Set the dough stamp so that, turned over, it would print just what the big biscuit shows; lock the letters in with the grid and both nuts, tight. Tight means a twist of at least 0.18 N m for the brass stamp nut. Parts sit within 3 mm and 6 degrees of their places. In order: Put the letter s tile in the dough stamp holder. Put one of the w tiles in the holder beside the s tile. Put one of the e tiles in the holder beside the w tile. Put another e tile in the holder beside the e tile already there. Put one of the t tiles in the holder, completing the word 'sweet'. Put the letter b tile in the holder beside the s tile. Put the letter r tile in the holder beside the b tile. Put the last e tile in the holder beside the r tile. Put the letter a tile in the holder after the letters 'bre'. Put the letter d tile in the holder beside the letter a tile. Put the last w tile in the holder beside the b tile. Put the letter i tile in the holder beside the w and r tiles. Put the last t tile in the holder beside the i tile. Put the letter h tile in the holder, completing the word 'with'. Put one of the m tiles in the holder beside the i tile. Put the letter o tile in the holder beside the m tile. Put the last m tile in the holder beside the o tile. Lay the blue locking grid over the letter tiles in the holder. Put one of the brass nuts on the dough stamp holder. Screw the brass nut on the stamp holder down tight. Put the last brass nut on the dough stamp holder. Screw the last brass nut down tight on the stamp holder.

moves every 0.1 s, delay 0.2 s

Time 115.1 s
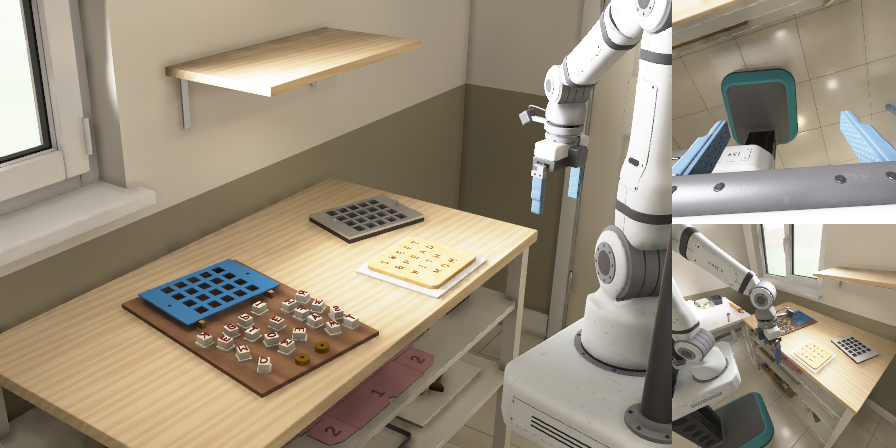C524 R608654627500600501574500567110e621545549

hold
B500500498
B500500492
B500500482
B500500469
B500500457
R501500500 B500500446
B500500435
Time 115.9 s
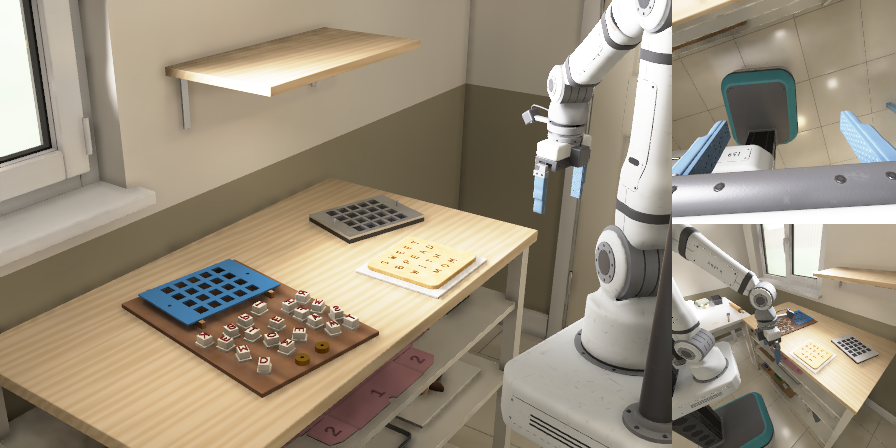C524 R611654627500600501576500564110e621545550

R501500500 B500500424
B500500413
B500500404
B500500397
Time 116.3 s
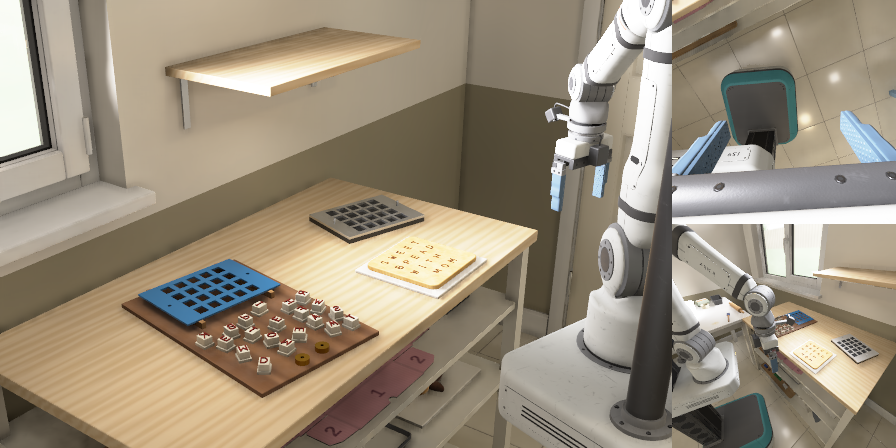C524 R623654629500600501584500554110e623545551

B500499390
R501500501500501500500 B500500385
B500500380
B502498376
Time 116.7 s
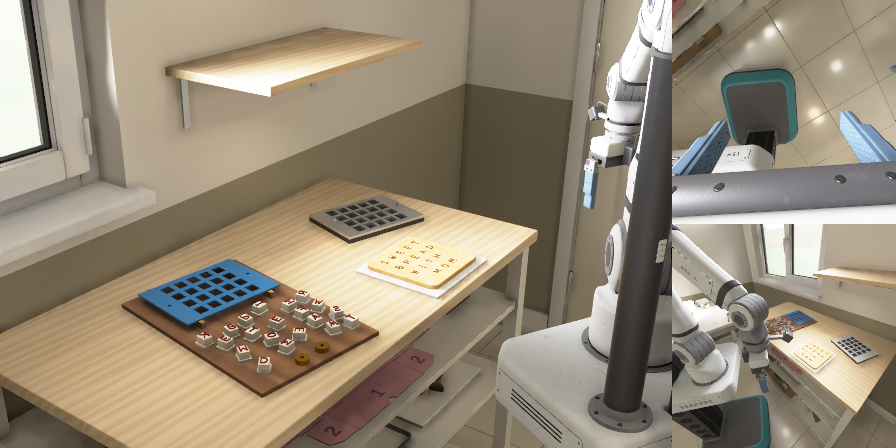C524 R642654629500600501593500536110e627545552

R502502503 B501499375
B498502378
B499498384
B501495389
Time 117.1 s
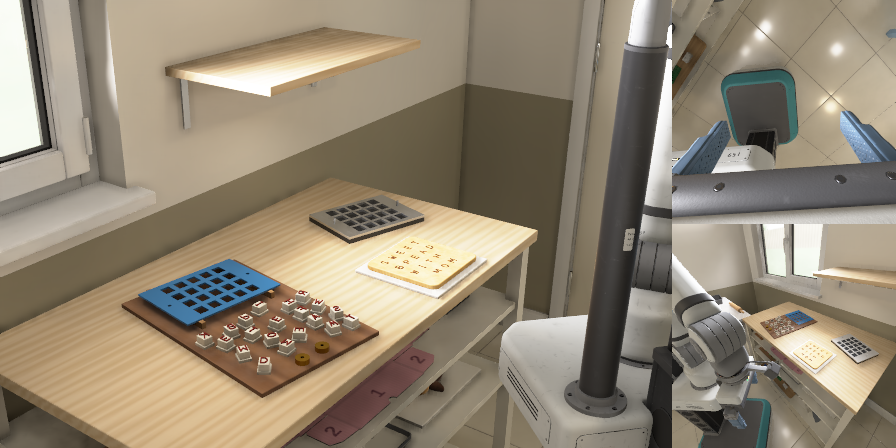C524 R665654623500600501600500510110e630545553

B498500393
B500497396
B503493406
B499499418
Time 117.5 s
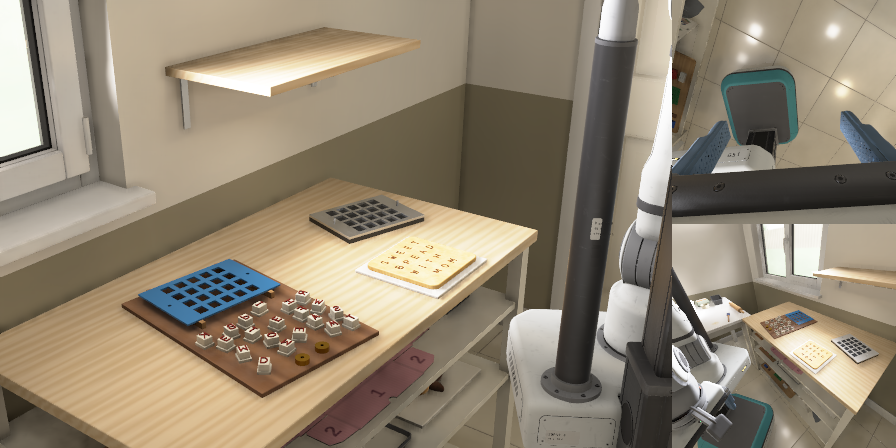C524 R684653610501600501599499485110e635545552

B499498422
B500494432
R506503503 B498496439
B498497444
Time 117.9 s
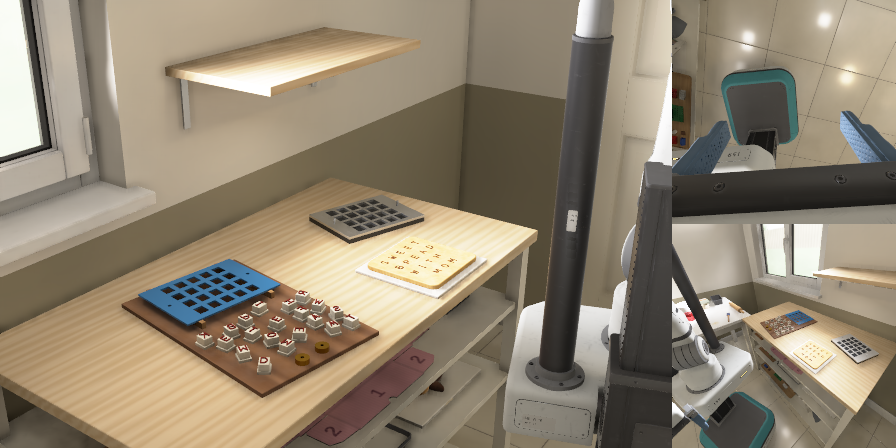C524 R699653600501600501594499466110e638545552

B500494454
B499495465
R499500501500499500500 B498496475
B498495486
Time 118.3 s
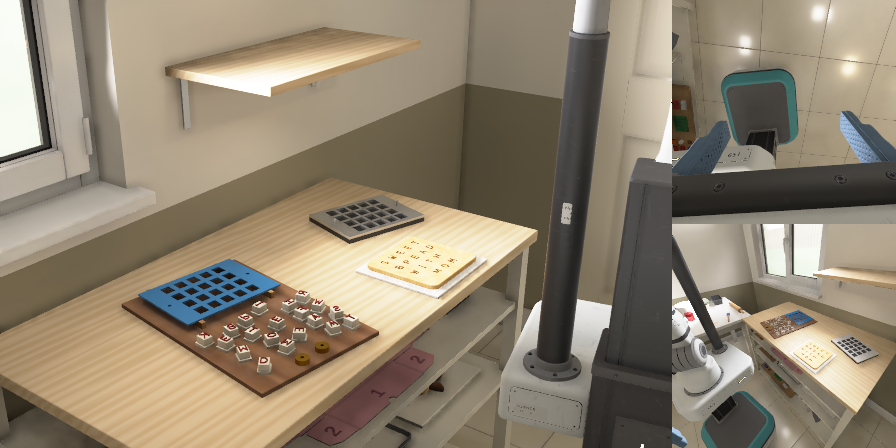C524 R707654593500600501590500456110e639545552

R501500501 B500495496
R500500501 B502495506
B504495518
B506495532
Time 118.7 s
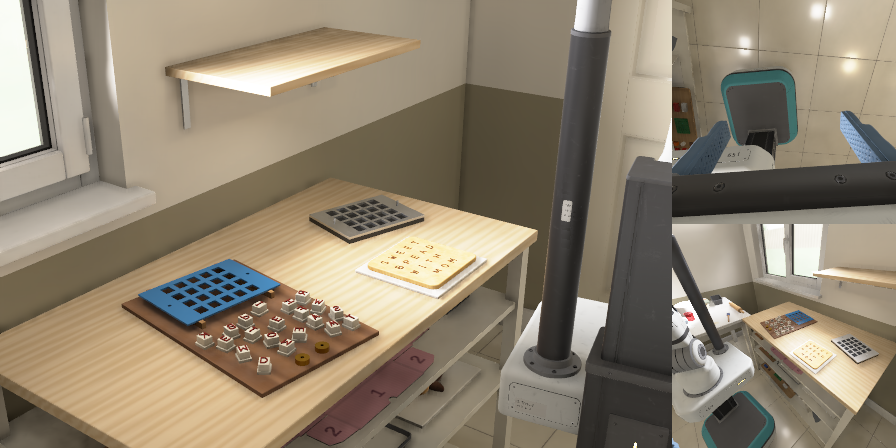C524 R707654592501600501589500455110e640545552

B508496547
R499500501 B510496561
B512496572
B515497582
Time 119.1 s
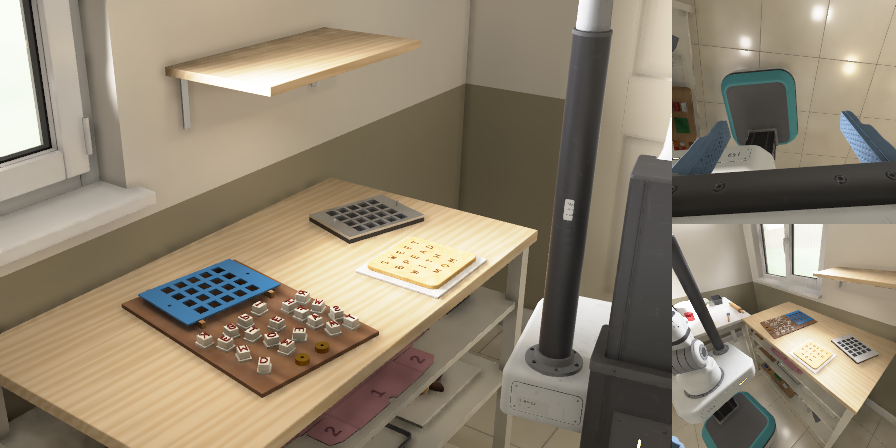C524 R706654598501600501591500459110e640545555

R500500501 B516497592
B517497603
R500500500 B518499612
R499500500500499500500 B521500620
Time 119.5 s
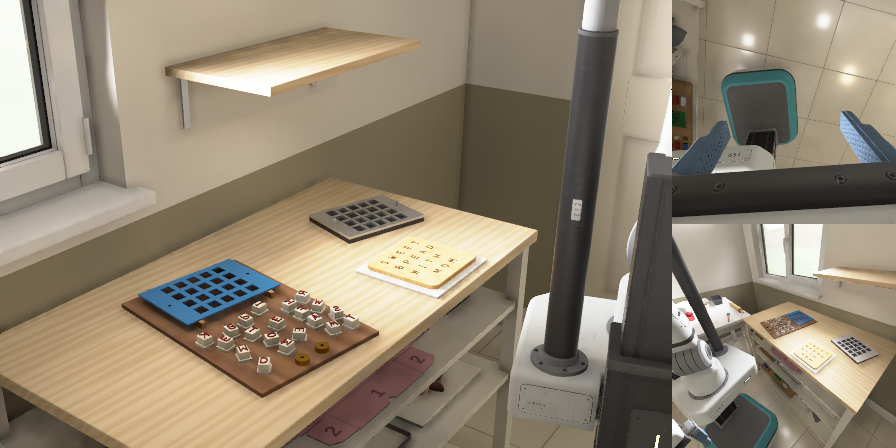C524 R699654613500600501596500472110e640545562

B521500628
B521501633
B523504637
B523503638
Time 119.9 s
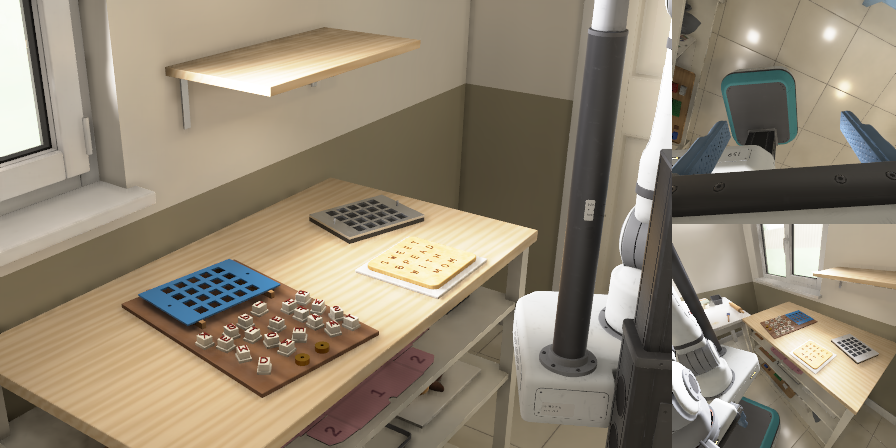C524 R686654632500600501600500493110e637545571

R501500500 B521501636
B526508628
B525507620
B522502614
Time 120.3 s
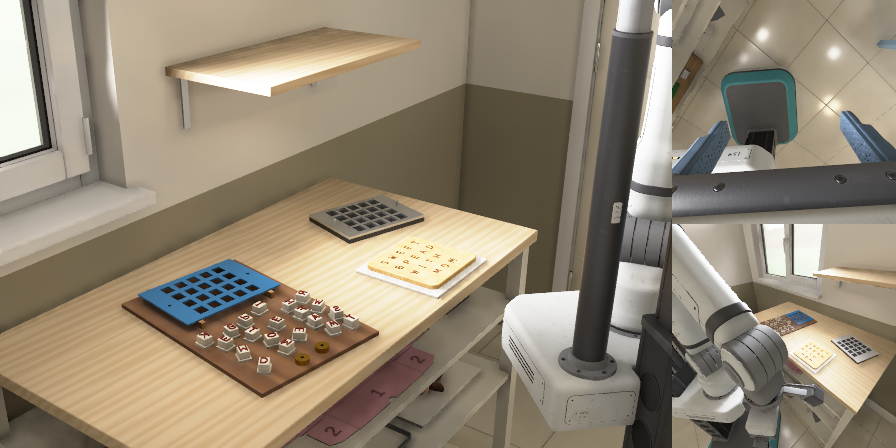C524 R660653652499600501598501522110e631545580

B524507610
B524509603
B520503596
B522507593
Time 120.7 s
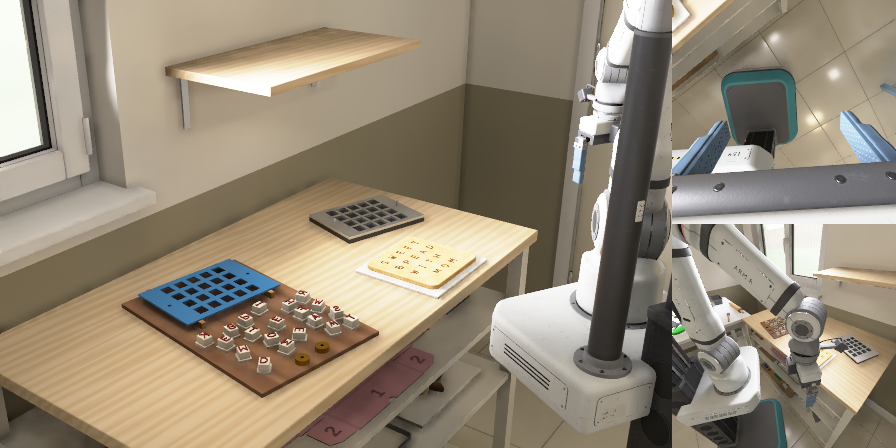C524 R629654665500600501588499547110e624545588

B522510582
B518504571
R510499500 B517506569
B516510556
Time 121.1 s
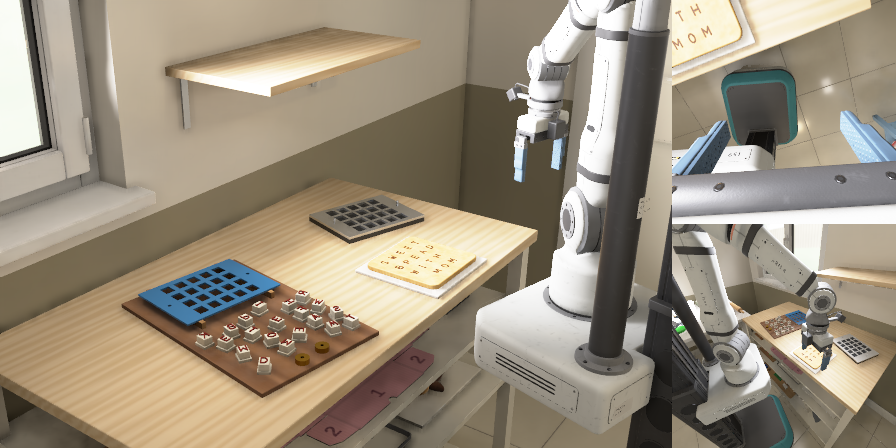C524 R603654669500600501574499567110e617545593

R494501499500501499500 B511506546
B510507545
B509509538
B506508532
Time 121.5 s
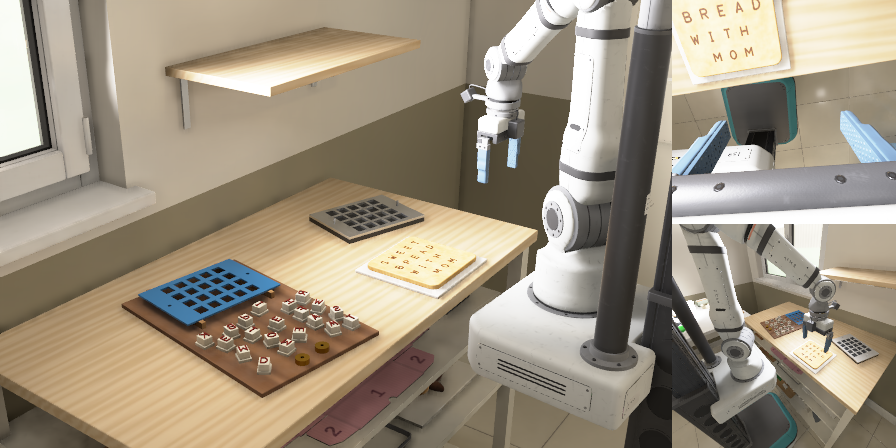C524 R587654670499600501563500577110e610545595

B504508528
B502509520
R498500499
R502500501
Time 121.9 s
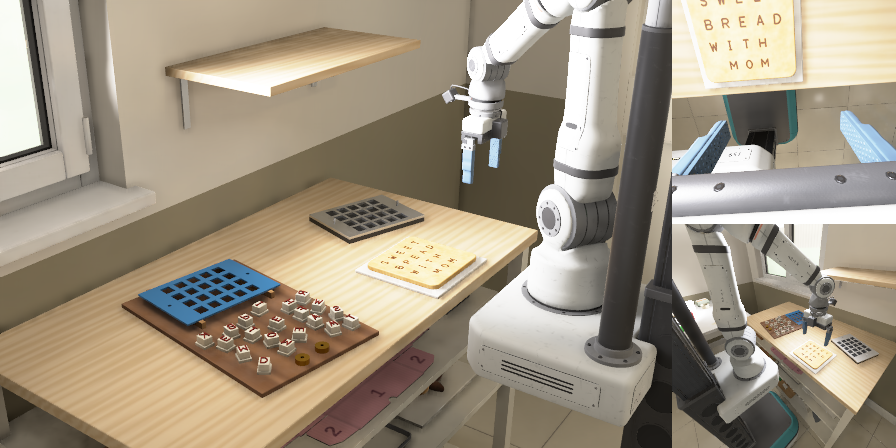C524 R577654668499600501557500582110e607545596

hold
hold
hold
hold
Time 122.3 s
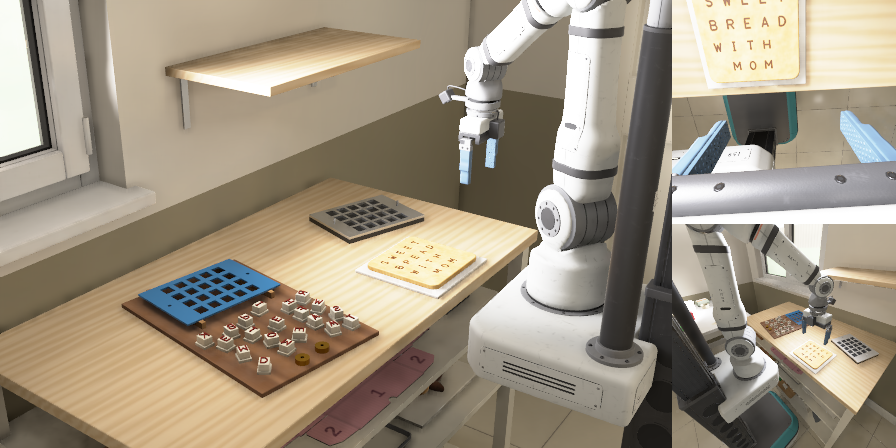C524 R577654668499600501557500582110e607545596

hold
hold
hold
B500500500
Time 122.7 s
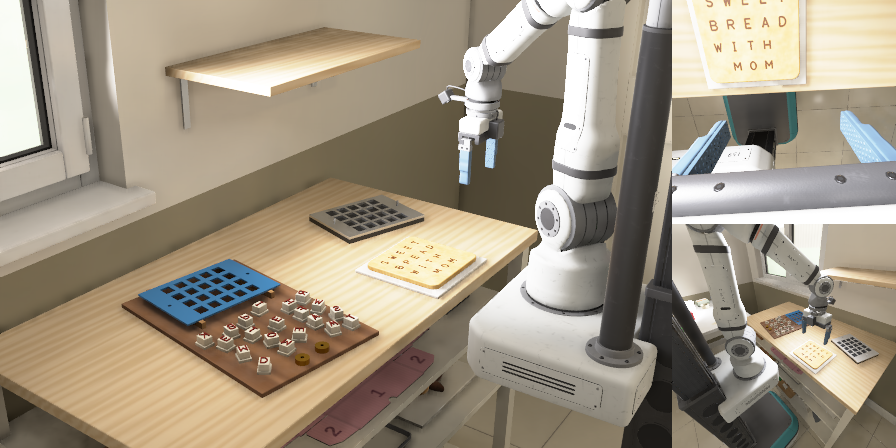C524 R577654668499600501557500582110e607545596

R500503500e500503500
R500510500e500511500
R500519500e500519500
R500526500e499523502
R500528500e499523503
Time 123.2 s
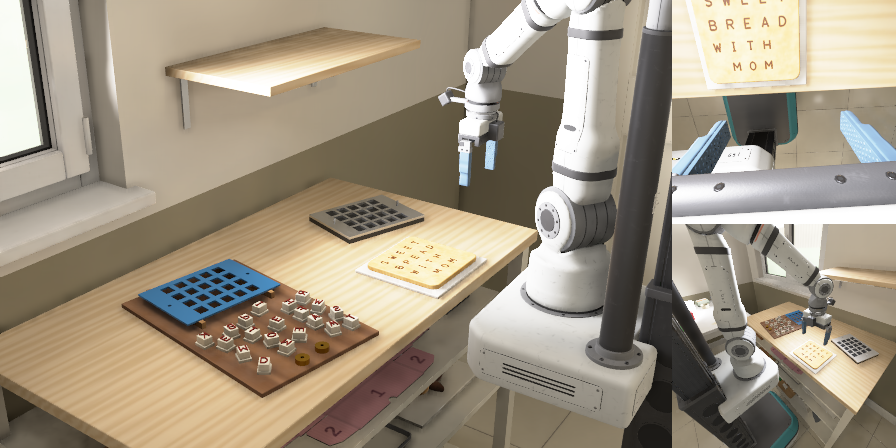C524 R577657668499600501557500582110e607549596

R500525500e499522502
R500522500e500522500
R500521500e500522500
R500519500e501522498
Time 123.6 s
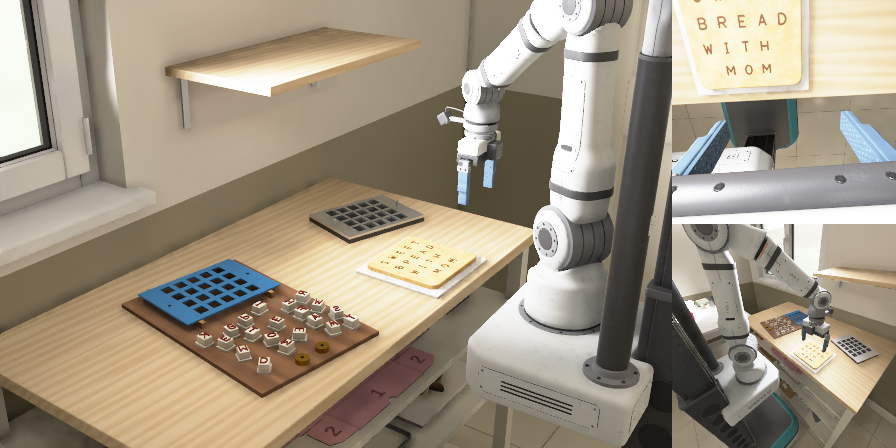C524 R577667668499600501557500582110e607558597

R500512500e502519496
hold
hold
hold
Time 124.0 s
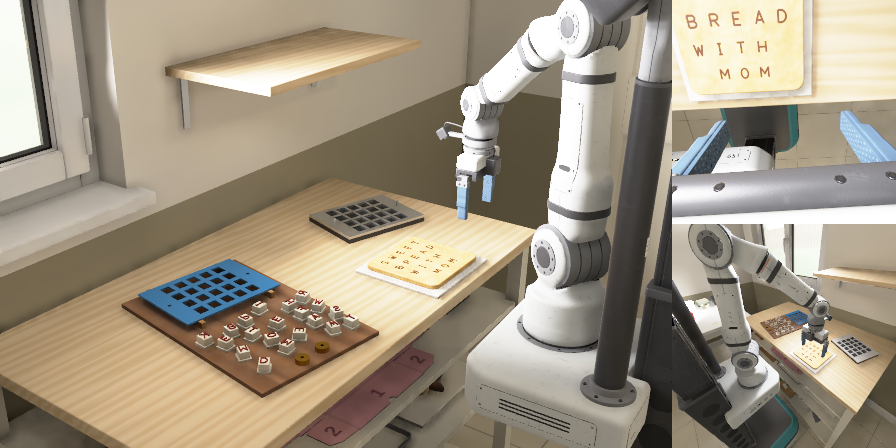C524 R577674668500600501557500582110e607565596

hold
hold
R493504494500497500460
R485508488500494500460
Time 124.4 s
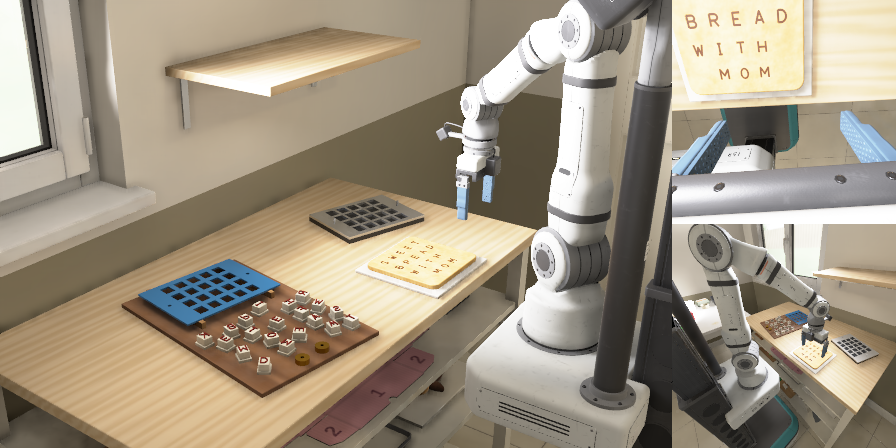C524 R577674668499600501557500582110e607565596

R475512480500490500460
R468515474500487500460
R461517469500484500460
R458518466500482500460
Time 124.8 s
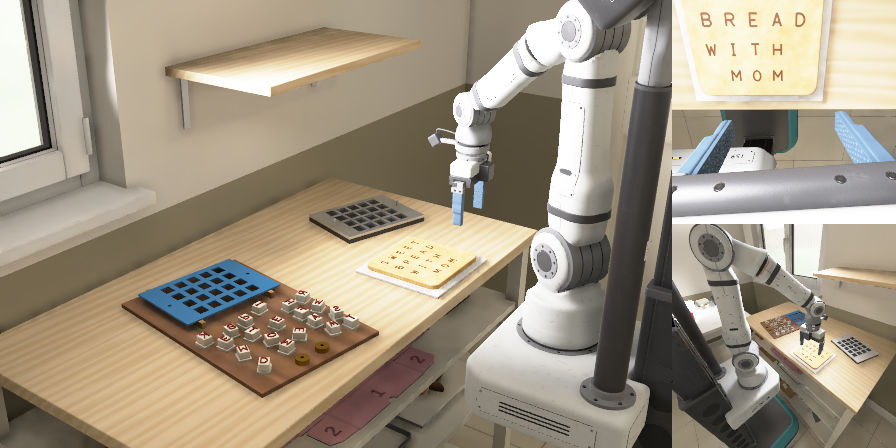C524 R569677663500600501548500588090e606565597

R456518465500482500460
R455517464499482500461
R454516463499482501500
R454514463499481501500
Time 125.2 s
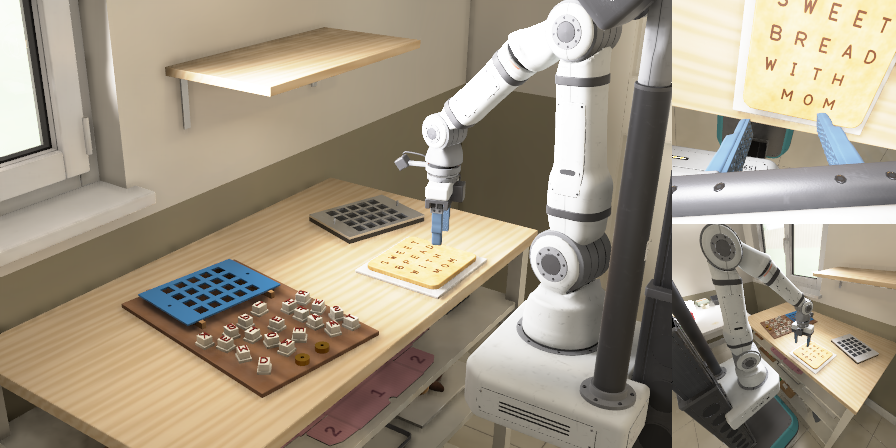C524 R552685649500600501526499597054e601565600

R454512463500482501500
R453511463500482500500
R452510464499482500500
R452510464499481500500
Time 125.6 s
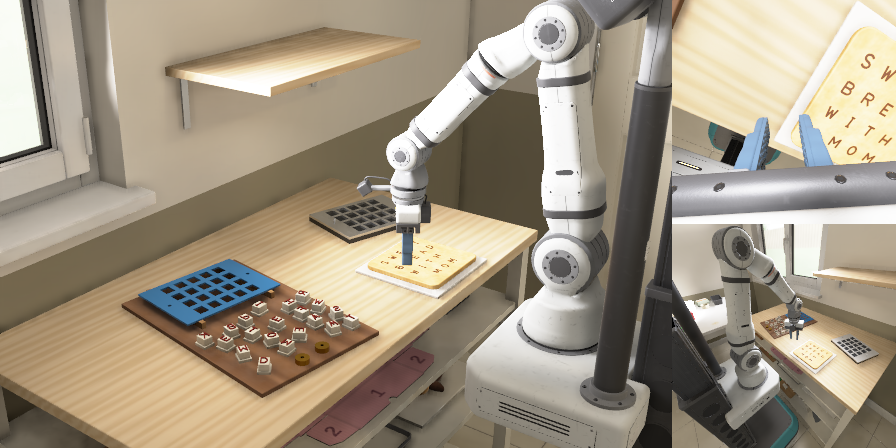C524 R533690634500600501501499600029e590567602

R453510463499482501500
R454510464499482501500
R460510469499484501500
R468510476499488500500
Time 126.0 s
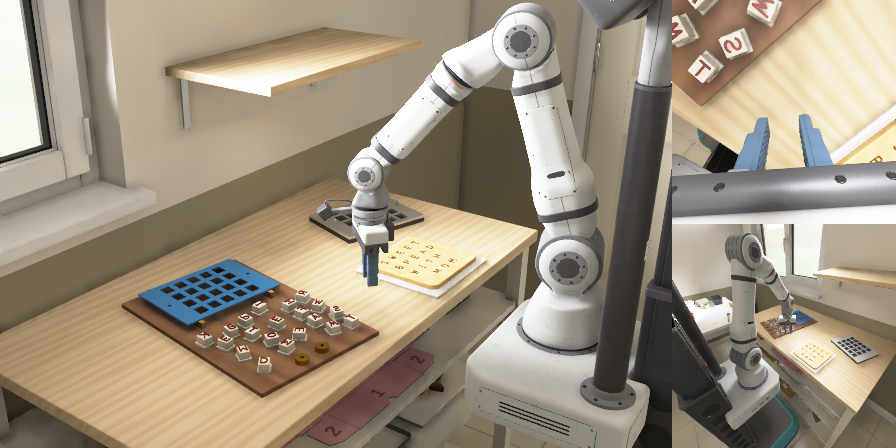C524 R514694619500600501475499597029e576571602

R480508484500492500500
R488505491500495501500
hold
hold
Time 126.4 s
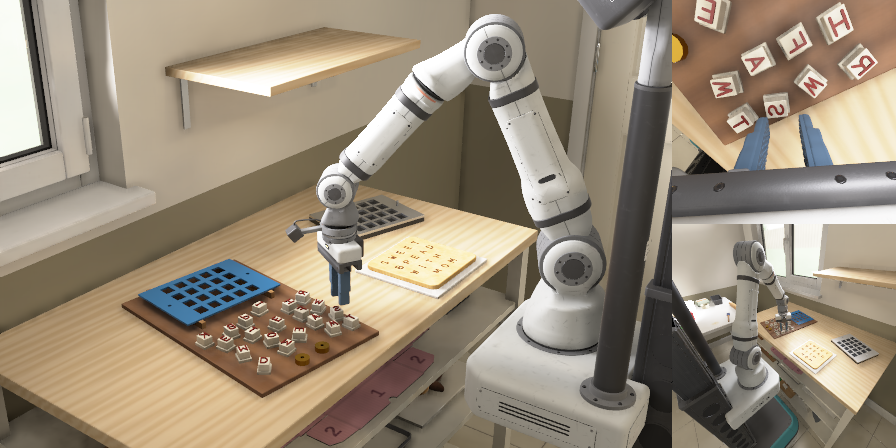C524 R503698610501600501460500592029e567574600

R500500500
hold
hold
R501503498
R501507496499500501500
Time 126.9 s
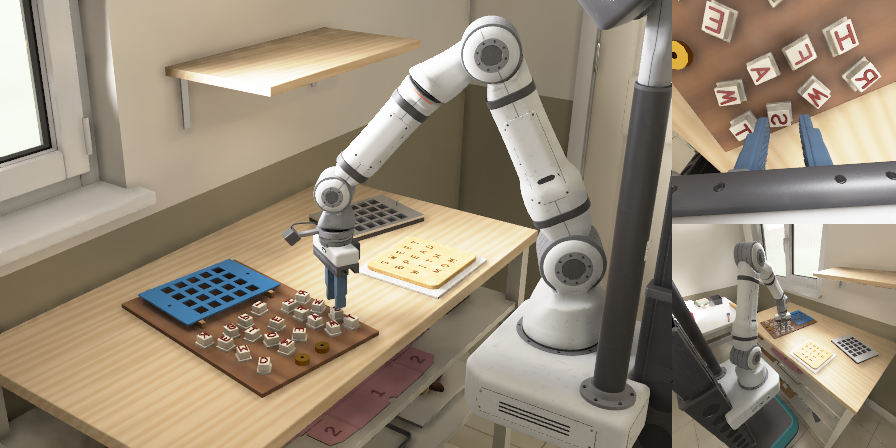C524 R502698610500600500459500591029e567574600

R501511496
R500513498
R500511499
R500507500
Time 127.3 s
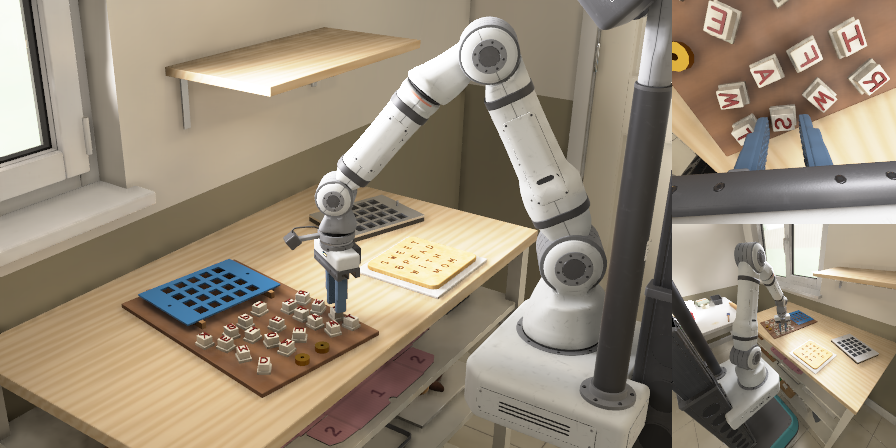C524 R502701609499600500459500591029e565575600

R500503500
hold
R500500500
hold
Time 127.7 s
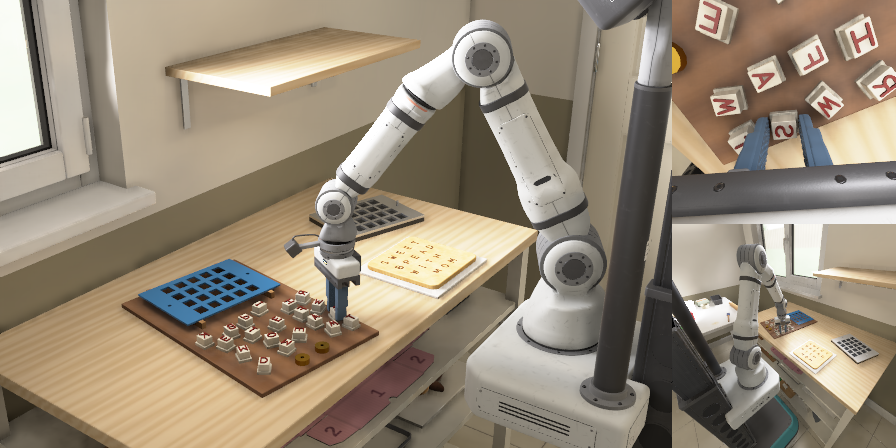C524 R502704609499600499459500591029e563576600

hold
hold
R500500500500499500471
hold
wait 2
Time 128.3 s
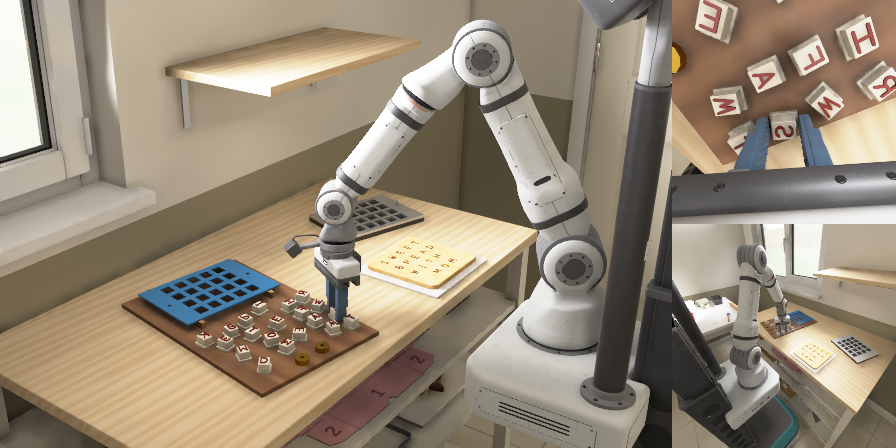C524 R502704609499600499458500591029e563576600

hold
hold
R500496500
R500491500
R500485500
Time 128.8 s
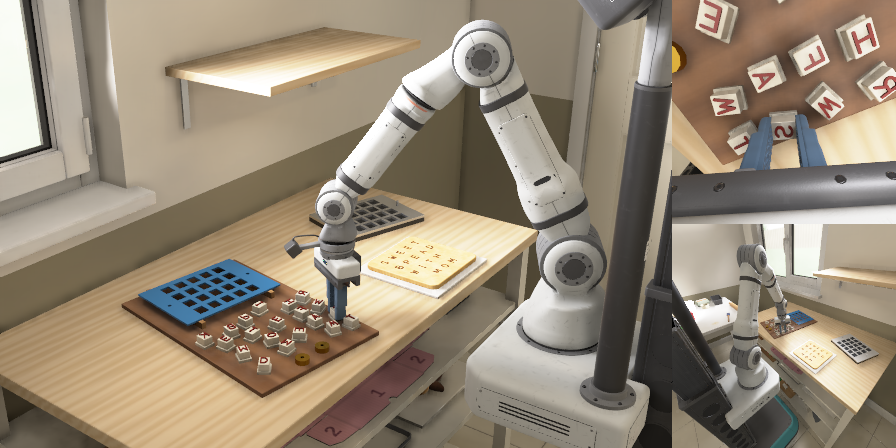C524 R502704609499600499458500591022e564575600

R500482500
R501482506
R503486515
R505489529500499500500
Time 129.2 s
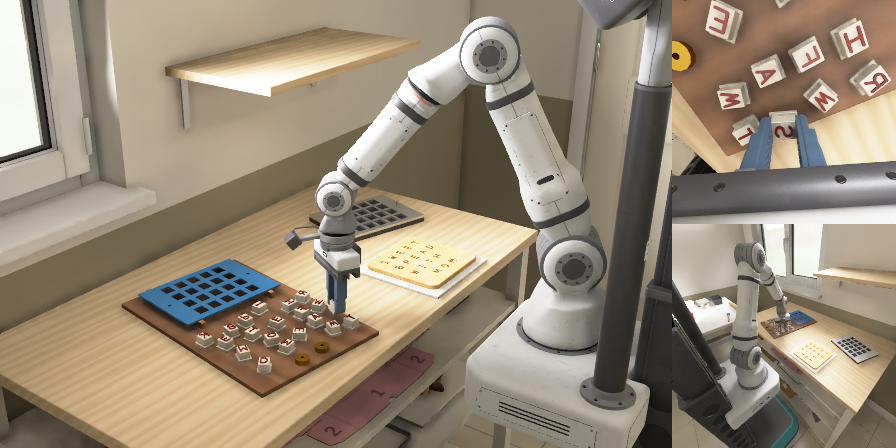C524 R502698609499600499458500591022e568573600

R506490542
R508491553500498500500
R510494560501498500500
R510497563501498500500
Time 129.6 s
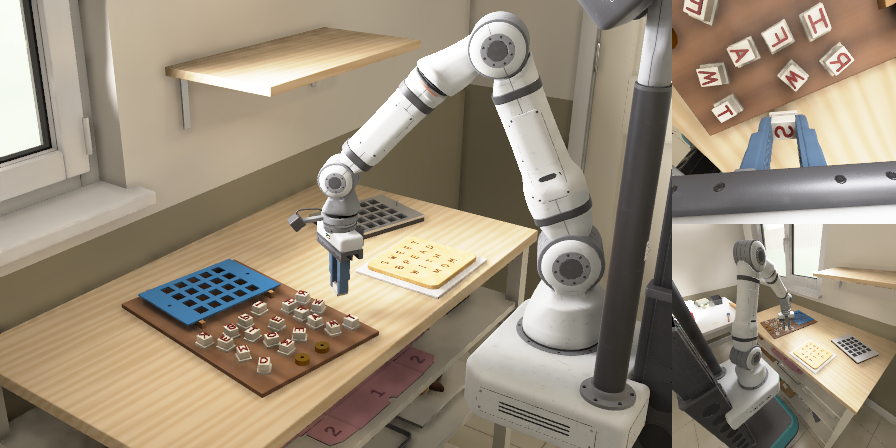C524 R504693622499600499457500590022e572572605

R510498565501498500500
R511499565500497500500
R511499565501497500500
R510500565501497500500
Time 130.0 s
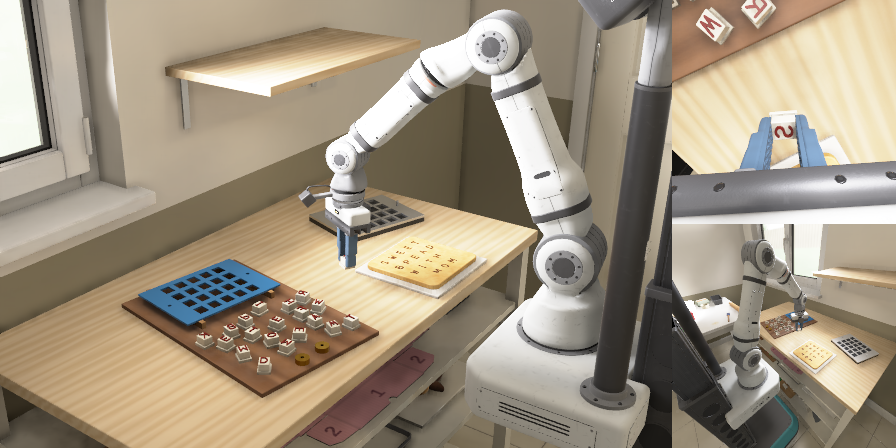C524 R509692648498600499455500589022e572574615

R510500565
R510501565500498500500
R510500565500498500500
R510500565501497500500
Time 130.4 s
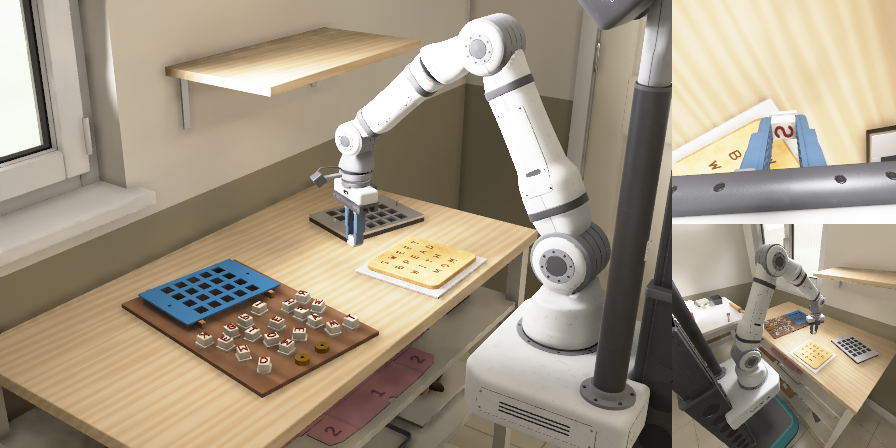C524 R513692674498600499451500587022e571578627

R510500565
R510501565501498500500
R510501565500497500500
R510501565
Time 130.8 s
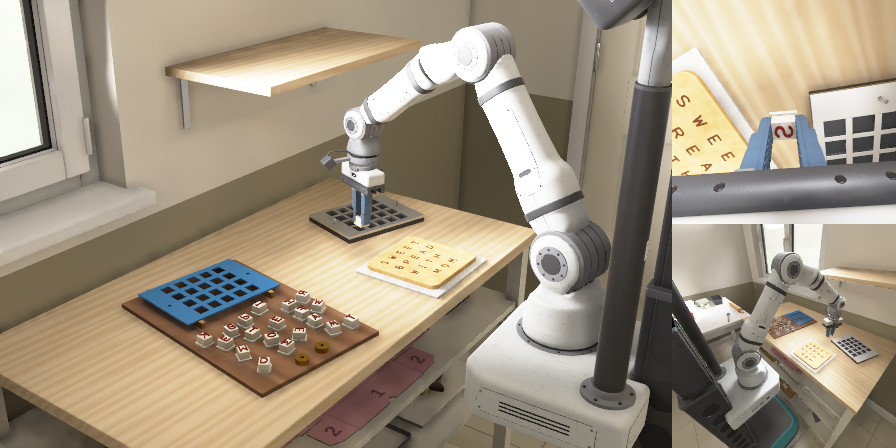C524 R518691700498600499449500586022e570586642

R510501564501498500500
R510503564501498500500
R510506564501497500500
R510508560
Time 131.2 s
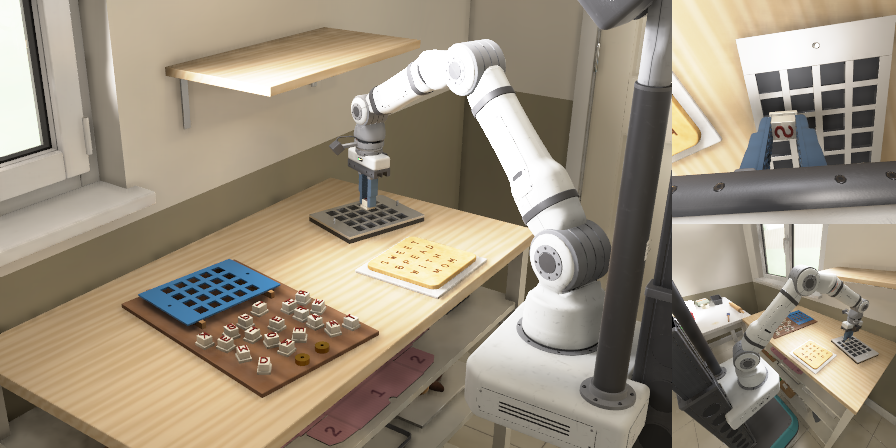C524 R522692727498600499445500584022e569599658

R508510550501498500500
R506509535
R503507521
R501503511
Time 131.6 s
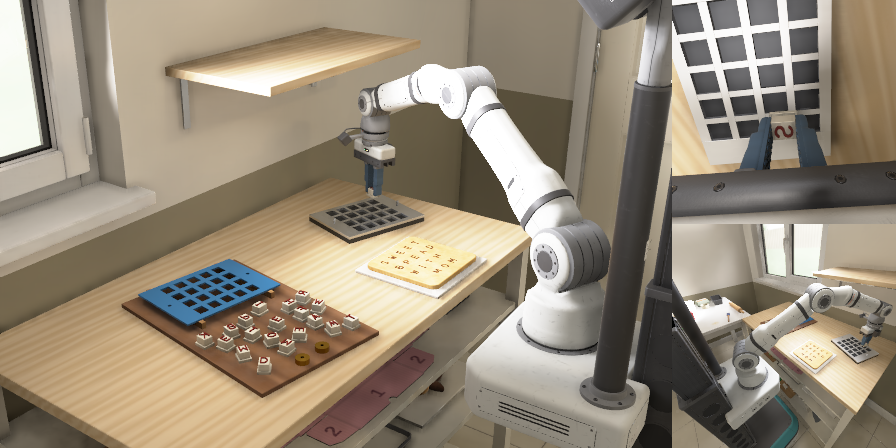C524 R526695750498600500443499582022e569615671

R500501504
hold
hold
hold
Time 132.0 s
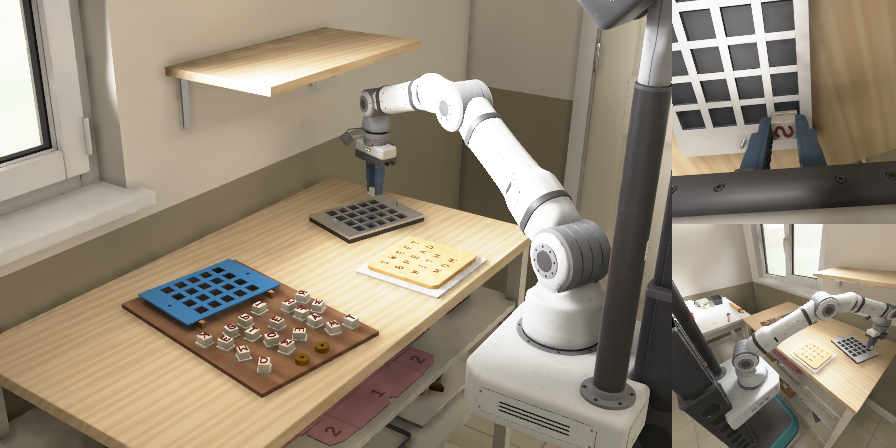C524 R527697754498600500443499582022e568618673

R498506501
R496512502500499500500
R496515502
R498511501
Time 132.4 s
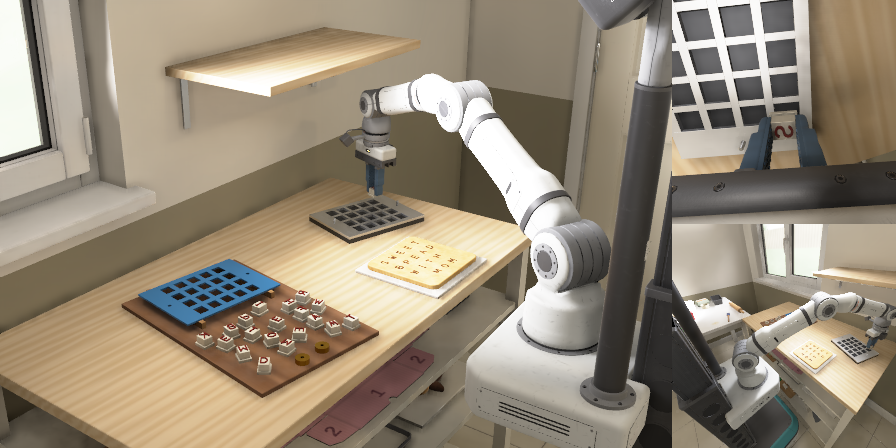C524 R526699754498600500442499582022e568620673

R500508500
R501506500
R500505500
hold
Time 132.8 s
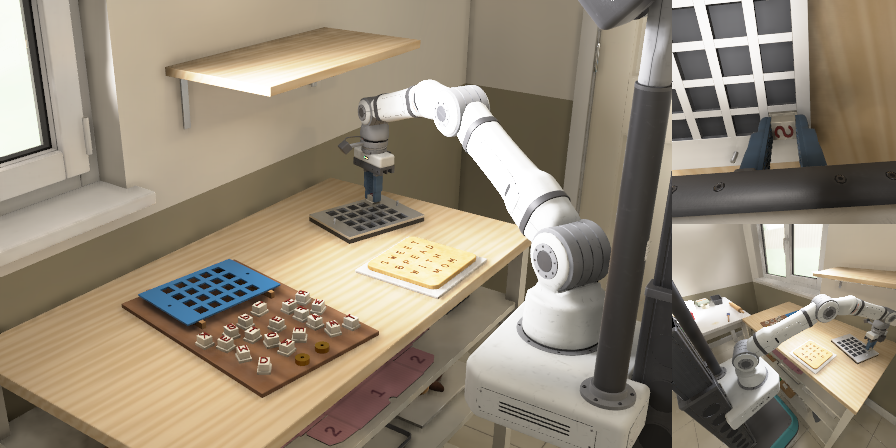C524 R525703754498600500442499581022e567621674

hold
R500500500500500500510
R500500500500500500507
hold
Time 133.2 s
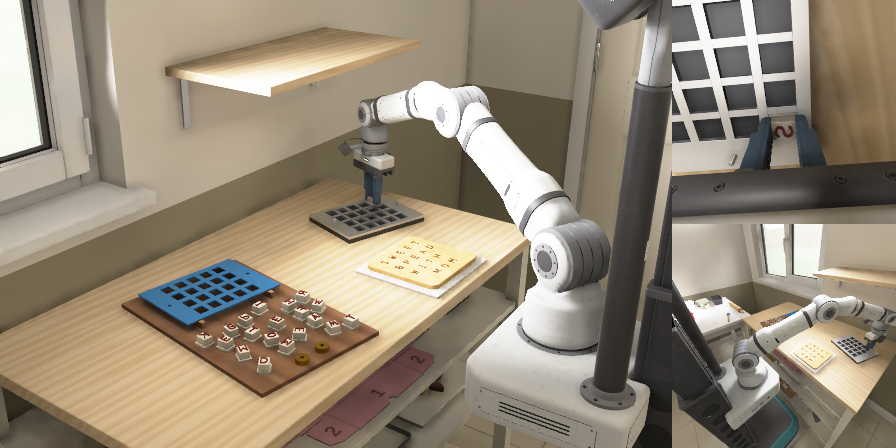C524 R525703755499600500442499582023e567622674

hold
R501494500
R501485500
R499481495500501500500
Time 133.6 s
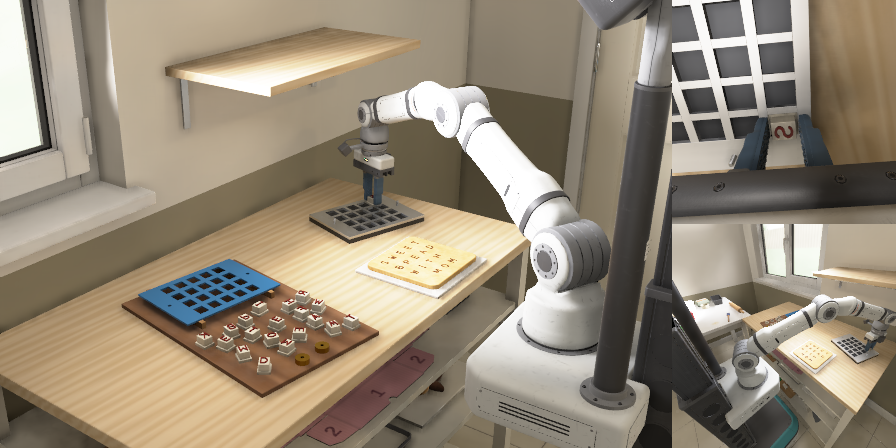C524 R525703755499600500442499581029e567621674

R497484485500503500500
R493489472500506500500
R491489459500508500500
R489490449500510500500
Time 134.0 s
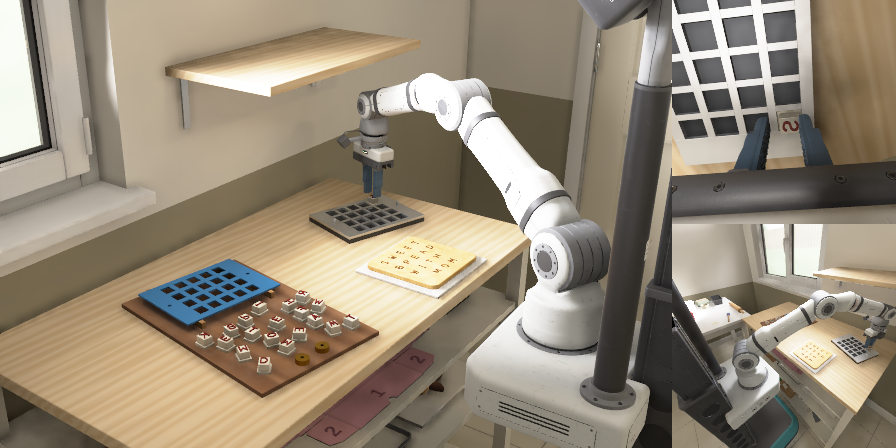C524 R524697749498600500446499584029e568614670

R487492442500511500500
R487495439499512500500
R486497438499513500500
R487498438500513500500
